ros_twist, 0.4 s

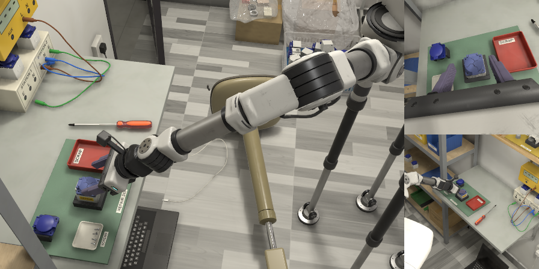R 958 1 104, 68 -35 -65, -44 -90 2, 68. Base. Camera 883 662 1066, -18 -59 -79, -96 29 0

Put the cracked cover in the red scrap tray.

twist: {linear: {x: 0.016, y: -0.009, z: -0.024}, angular: {x: 0.00, y: 0.00, z: 0.00}}
gripper: {position: 0.063}
cmd_vel: {linear: {x: 0.000, y: 0.000}, angular: {z: 0.000}}
